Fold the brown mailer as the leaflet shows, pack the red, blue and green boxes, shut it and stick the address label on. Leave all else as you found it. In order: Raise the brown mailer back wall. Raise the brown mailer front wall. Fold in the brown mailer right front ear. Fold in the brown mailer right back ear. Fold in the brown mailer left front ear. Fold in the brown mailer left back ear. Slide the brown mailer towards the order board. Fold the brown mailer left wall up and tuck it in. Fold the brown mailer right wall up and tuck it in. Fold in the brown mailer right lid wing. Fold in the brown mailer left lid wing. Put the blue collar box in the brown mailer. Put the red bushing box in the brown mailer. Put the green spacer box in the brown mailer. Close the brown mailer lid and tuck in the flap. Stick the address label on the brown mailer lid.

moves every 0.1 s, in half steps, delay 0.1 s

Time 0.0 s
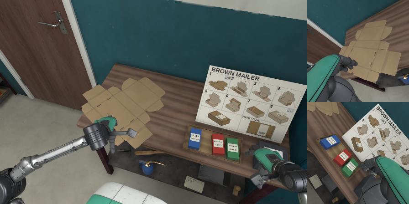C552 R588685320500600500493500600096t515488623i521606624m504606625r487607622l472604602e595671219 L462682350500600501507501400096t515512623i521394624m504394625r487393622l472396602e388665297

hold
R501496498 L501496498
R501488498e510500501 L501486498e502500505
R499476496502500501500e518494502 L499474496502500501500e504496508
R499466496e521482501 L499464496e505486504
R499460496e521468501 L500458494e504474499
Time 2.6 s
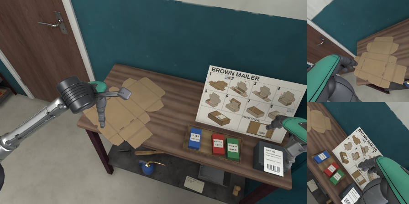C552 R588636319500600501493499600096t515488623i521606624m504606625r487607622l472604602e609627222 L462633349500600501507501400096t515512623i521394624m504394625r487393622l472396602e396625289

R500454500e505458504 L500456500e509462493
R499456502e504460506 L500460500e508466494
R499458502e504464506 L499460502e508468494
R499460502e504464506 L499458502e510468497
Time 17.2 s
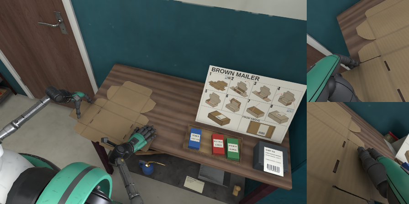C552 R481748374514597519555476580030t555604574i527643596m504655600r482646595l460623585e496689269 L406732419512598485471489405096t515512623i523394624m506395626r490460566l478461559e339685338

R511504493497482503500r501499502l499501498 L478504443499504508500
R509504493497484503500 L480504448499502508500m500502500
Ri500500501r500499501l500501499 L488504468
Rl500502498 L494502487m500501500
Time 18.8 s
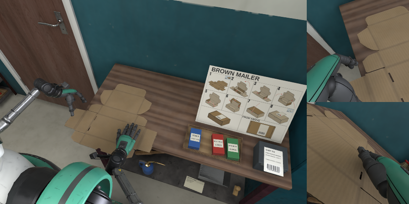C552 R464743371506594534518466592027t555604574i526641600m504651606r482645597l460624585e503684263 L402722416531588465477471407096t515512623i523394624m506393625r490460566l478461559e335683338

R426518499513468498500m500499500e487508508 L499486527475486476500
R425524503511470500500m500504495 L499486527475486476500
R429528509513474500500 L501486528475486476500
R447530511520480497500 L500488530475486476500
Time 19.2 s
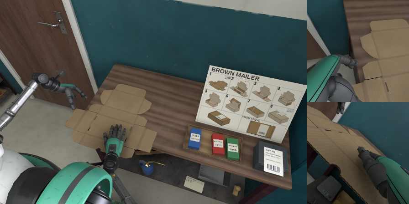C552 R449747371499591542497458591026t555604574i526641600m504649608r482645597l460624584e500686264 L403719422549573453480457412096t515512623i523394624m506393625r490460566l478461559e340682344

R470528513525488494500 L498488529475484476500
R490526511529494491500 L498488529473484475500
R500522511531498490500 L499488527473486475500
R503518510531500490500 L498488529475486476500
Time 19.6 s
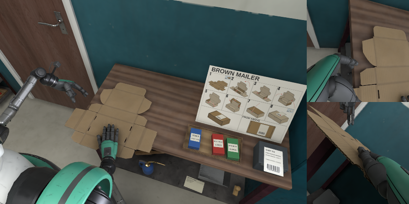C552 R443752375500582557488443581027t555604574i526641600m504650606r482645597l460624584e490690263 L403716427565554447480444419096t515512623i523394624m506393625r490460566l478461559e345679350

R504510512531500490500m500503496 L498490529475486476500
R504508512529500489500m500503496 L498492529475486476500
R502506511524500492500i501502496m500503495 L498490529475486476500
R502502507515500495500i501502497 L498490529475486476500
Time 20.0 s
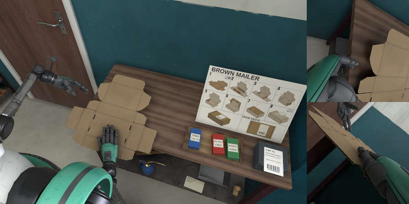C552 R444754377505568573484428568027t555604574i526641600m504651605r482645597l460624584e488691268 L404713433578531446477434429096t515512623i523394624m506393625r490460566l478461559e349675356

Ri501503496m500499500 L498490525478486479500
L499496515486492486500
R502498501500500500500m500503496
R502500501t501501500m500505494 L500500500
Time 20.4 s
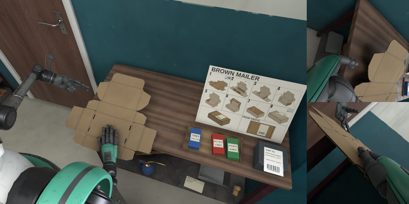C552 R444754378506565576482426565026t555604574i527642599m504649608r482645597l460624584e488692271 L404711437585514448473428436096t515512623i523394624m506393625r490460566l478461559e353668363

Rm500505493
Rt501500499m500504495
L505504498
Rm500499500 L522514493
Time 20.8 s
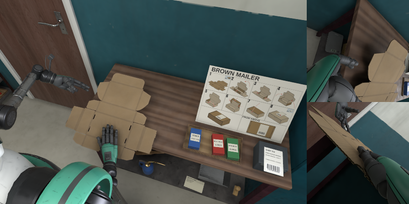C552 R444754378506565576482426565027t556604574i527642599m504651605r482645597l460624584e488692271 L404711437584514448473428436096t515512623i523394624m506393625r490460566l478461559e353668363

L540526489
Rt500500501m500503496 L549530488
Rm500505493 L550528486
Rt499500501m500505493 L552518485
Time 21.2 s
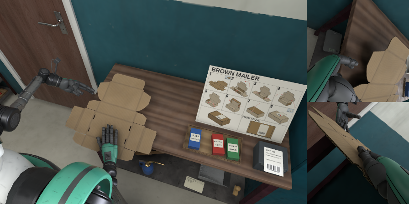C552 R444754378506565576482426565027t557604574i527642599m504649607r482645597l460624584e488692271 L412716435584514448473428436096t515512623i523394624m506393625r490460566l478461559e356669362

Rm500504495 L553508483
Rm500499500 L554500481
R499498497495500502500t499500500 L546496478
R497496490483502507500m500499500 L525488479
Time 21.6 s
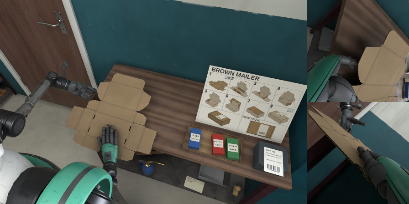C552 R444754378506565576482426565027t556604574i527642599m504649607r482645597l460624584e488692271 L422718431584514448473428436096t515512623i523394624m506393625r490460566l478461559e360673359

R495494483469502508500m500505493 L507486481
R494490481462502510500m500505493 L498488489
R496486482462502510500m500504494 Li501500500
R497484486463500508500i500501498m500502496
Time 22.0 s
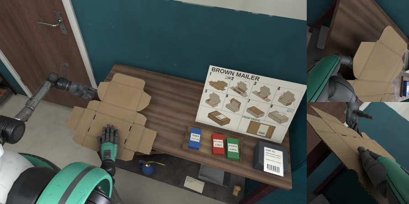C552 R443753374502579561488440579029t555604574i527642598m504653603r482645597l460624584e488691264 L424716428585514448473428436096t515512623i523394624m506393625r490460566l478461559e360678354

R500482489464500506500i500501498m500501497 Li501501500
R499484491462500505500i500501497m500501497
R500488489461500503500i500502496m500500497
R500498489463500502500 L500500500i500502501
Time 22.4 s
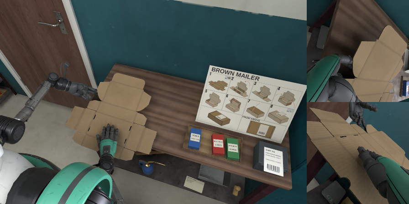C552 R442749371497591541490459591030t555604574i527642599m504655600r482645597l460624584e490690261 L424716428584514448473428436096t515512623i524394624m506393625r490460566l478461559e360678354

R501508492470500500500i500501497m500499498 L499500497503502499500i500502501
R500518494475500498500i500499500m500499499 L493494485512508496500
R502522494478500496500i500499501m501497502r501497504 L485488471524516492500
Rm501496505r501494508 L482488462532520488500
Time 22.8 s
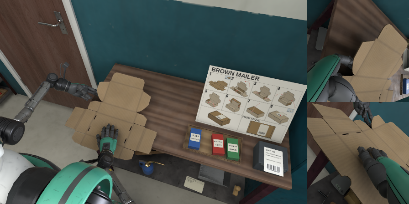C552 R442748369497596527490473596033t555604574i526646593m504658593r481649591l460624584e496688267 L423715426583515446469432433096t515512623i524393624m506393625r490460566l478461559e359678353

Ri501498504m501495507 L482490462533520486500i499505501
Rm501495508r501492510 L481490464533520486500i499507502
Rm501495508r502492509 L483490464532522488500i499509503
Ri501495506m501494508r502492510 L482492466531526492500i499511504
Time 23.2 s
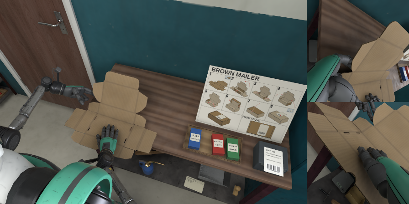C552 R442749369497597525490475596033t555604574i527647592m504657595r481648593l460624584e497688268 L419713419577522440455452425096t515512623i524392623m506393625r490460566l478461559e355683347

Ri501495507m501494508r502492509 L486494469529528496500i499512504
R502518494i501494507m501494508r502492509 L487498472528528499500
Rm501494508r502493508 L488502474527530501500
R502520494i501496505m502494508r502492509 L487502476526530503500i500506501
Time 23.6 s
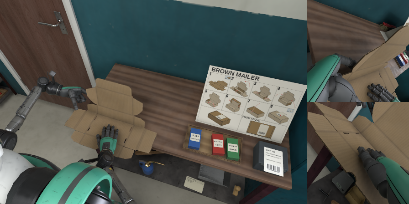C552 R442749370497597526490474596032t555604574i527645595m504656597r482647595l460624584e497688268 L415712413566534433440469426096t515512623i523399626m506393625r490460566l478461559e352684345

Ri501494507r502491509 L488502479526530505500i500504501
Ri501494507 L492504482523532506500
Ri501495506m501492509r503491510 L494504487523532506500i500502500
Rm501492510 L497506490523532506500i500502500
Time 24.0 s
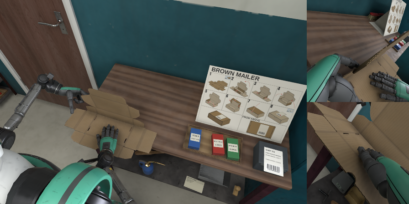C552 R442748370497597526490474596031t555604574i527645596m504656599r482646596l460624584e497688268 L412713408550548428426480436096t515512623i523401626m506393625r490460566l478461559e351683346

Rm501491510 L498506493521534507500i500501500
Ri500495505m501490511r502492509 L501506496521534507500i500503501
Ri500495506m501491510r502492508 L503506497521534507500
Ri500495504m501490511r502493507 L503508497521534507500i500502501
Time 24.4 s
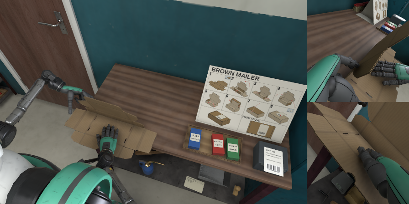C552 R442748370497596526490474596031t555604574i527644596m504655600r482645597l460624584e497688268 L411714407531562428414486451096t515512623i523402626m506393625r490460566l478461559e351680351

Ri500493506 L505508498521534507500i499500500
Ri500490509r503491508 L506510500521532507500i500499499
Ri500494505 L510512501521534507500i500498499
Ri500495503 L510512501521534507500i500494498
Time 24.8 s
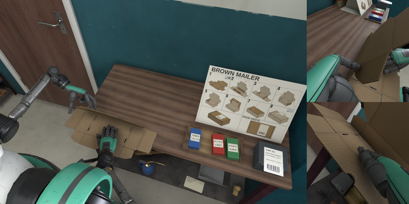C552 R442748370497596527490473596029t555604574i527642599m504654602r483643599l460624584e497688268 L411716407512573433405487470096t515512623i523405627m506393625r490460566l478461559e354676356

Ri500496502r502494506 L512510502521534507500i500492497
Ri500496502 L514510503519534507500i501490497
Ri500495503 L516508504519534507500i501490496
Ri500496503 L518508504521534507500i501491497
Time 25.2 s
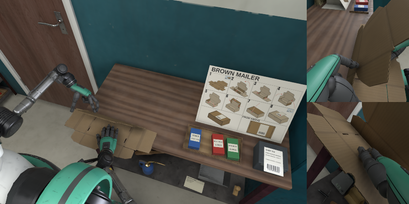C552 R442748370497596527490473596030t555604574i527643596m504655601r483644598l460624584e497688268 L413719408493582443401486492096t515512623i523399626m506393625r490460566l478461559e358673360

L518508504521534507500i501493497
Ri500496504 L520508503521534507500i501494497
Ri500497503r501493508 L519510500521532507500
Ri500496505m502490510 L521514495521530506500
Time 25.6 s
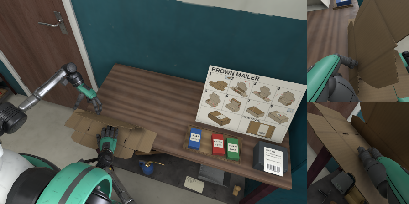C552 R442748370497596527490473596030t555604574i527642596m504655600r483644598l460624584e497688268 L416720409477589460403481513096t515512623i523394624m506393625r490460566l478461559e362670362

Ri500497504 L520518490522528504500i502495498
Ri500496505m502489511 L513520488516518502500
Ri500496505m502488512 L502522488508508501500
Ri500496506m502487512 L495526485504502501500
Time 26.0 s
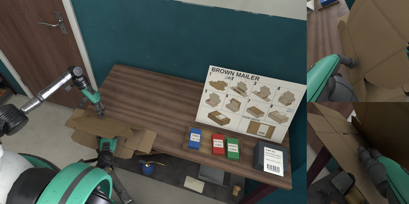C552 R442748370497596527490473596030t555604574i527643596m504655600r483645598l460624584e497688268 L419723408471593476406477524096t515512623i523394624m506393625r490460566l478461559e364671361

Ri500496505 L495528485503502503500
R503524492485500499500i500495506m502487512 L495528485i502496499
Ri500497504m502487512
Rm502488512
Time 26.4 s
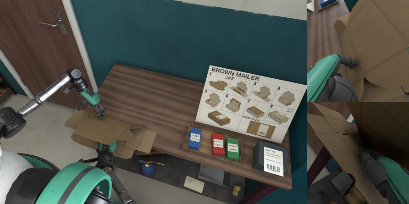C552 R442748370497596527490473596029t555604574i527643597m504654601r482644598l460624584e497688268 L418724407473594478405479524096t515512623i523393624m506393625r490460566l478461559e361673359

Rr502494506 Li503498499
Ri500497503 Li503501500
Ri500496504m502486513r501494506 Li504502501
Ri500497503m502486514 Li504503501
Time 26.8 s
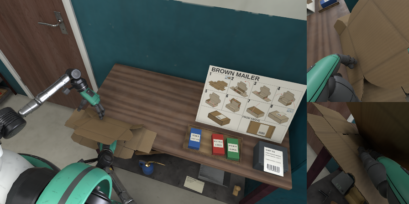C552 R442748370497596526490473596030t555604574i527643597m504654601r483644598l460624584e497688268 L419725407474594477405479524096t515512623i523390622m506394625r490460566l478461559e361673359

Li504504502
Rm502486514 L498516495i504505502
L500500506i504506502
L505482521497504509500i504506502
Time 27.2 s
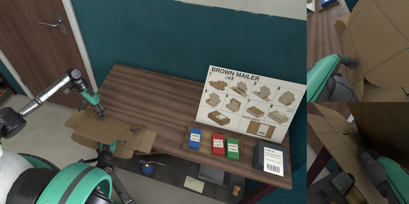C552 R442748370497596527490473596030t555604574i527643597m504654601r482644598l460624584e497688268 L419725407474594477405479524096t515512623i523391623m506394625r490460566l478461559e361673359

Rm502485514 L510472538i503507502
Rr501495506 L513472547i502506502
Ri500497503m502485515r501495505 L513482553505500504500i500506502
L511492559510498501500i499505501
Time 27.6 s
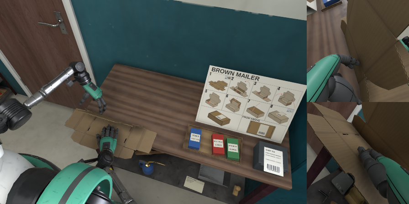C552 R442748370497596527490473596030t555604574i527643597m504654601r483644598l460624584e497688268 L421720414470592476406476525096t515512623i527397625m506394625r490460566l478461559e368666365

R502522494m502484515r501496504 L504502565515500499500i499505501
R501518496m502485514r501495505 L494508570518502498500i498499500
R503516497i500498503 L471504568517504493500i498495499
R503514497m502485514r501496504 L447496564516504491500i498494498
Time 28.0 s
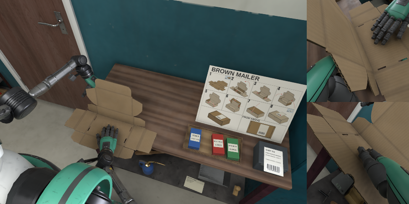C552 R442747370497596526490474596029t555604574i527642598m504653602r483643599l460624584e497688268 L421720427471595486406474523096t515512623i525400626m506394625r490460566l478461559e376656370

R503514497 L420490556515504488500i499496499
R503512499488498498500r500497503 L407484545511504487500i500497499
R503510499i500498502m501486512 L400482536510502484500
R504508499 L405482523508502484500
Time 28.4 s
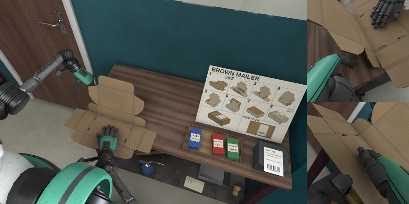C552 R442747370497597525489475596028t555604574i527642599m505652604r483642600l460624584e498688269 L405717438479598495405481524096t515512623i524395625m506394625r490460566l478461559e369653373

R504508499i500499500m501488510r500500501 L421492484503504480500
R504506499490500499500m501489510r500501499 L442498443497508478500e399570449
R503506499i500503497m501491509 L460506416504508482500e393580425
R503504499i500503497m500491508r499503497 L476508406513506488500
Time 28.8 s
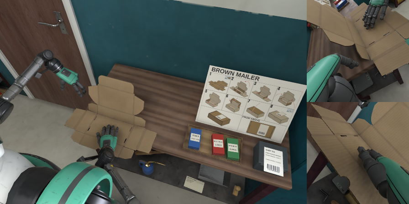C552 R443746371497597524488476596026t555604574i527640600m505650606r483642601l460624584e499687270 L391716434493600498404494527096t515512623i523398625m506394625r490460566l478461559e351662367

R503494503r499503497 L489512400519506490500
R500476513m500492507 L494516394520506490500
R498458518494500498500m500495505 L514518401518504492500
R496446522m500500501 L553520423511502493500
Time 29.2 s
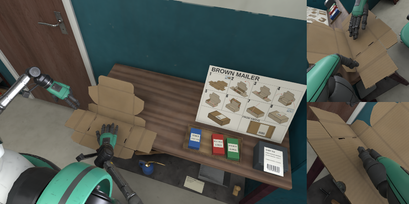C552 R442742372497598521488478597024t555604574i527643597m505643612r482645598l460624584e500687271 L388718414500599513405496530096t515512623i523398625m506394625r490460566l478461559e331675348

R504452508504500499500m499508493 L587522448504502495500
R516474478520502503500m499508492 L603524462499502496500
R526492450530502504500m499507493 L605524468498500495500
R526496435537502505500m500504495e509482393 L599522467
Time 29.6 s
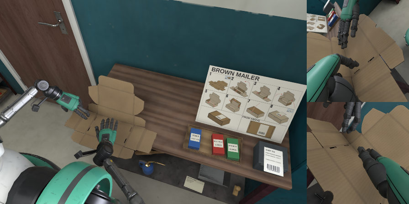C552 R444734371496596529489471595028t555604574i527643597m504650606r482645598l460624584e502686270 L405723404503599516405498531096t515512623i523398625m506394625r490460566l478461559e331681340

R522488438538504505500e494482392 L591522471
R516478444538504505500 L583522477
R511466451537504503500 L577524481
R508458454535504502500 L574522482
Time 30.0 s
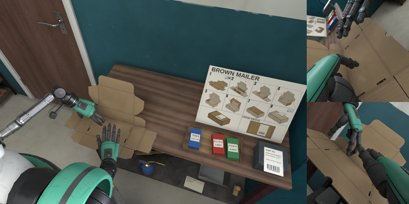C552 R448730360495585553493447584029t555604574i527643597m504653602r482645598l460624584e501682249 L423727398504599515405499530096t515512623i523398625m506394625r490460566l478461559e342685340

R505464463529504502500 L560518486
R501482479516502502500 L535508491501500498500
hold
hold
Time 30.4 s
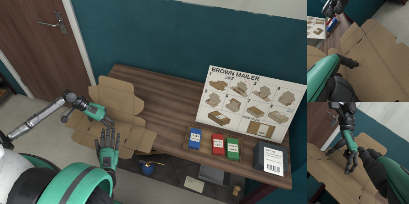C552 R449724355495575566495433574029t555604574i527643597m504653602r482645598l460624584e494679235 L434730395505599515405500530096t515512623i523398625m506394625r490460566l478461559e350686341

hold
hold
Rl500500499
Rt509494503i499497504m500498502r500499501
Rt523470519i499490511m501489511r501479516l500497503
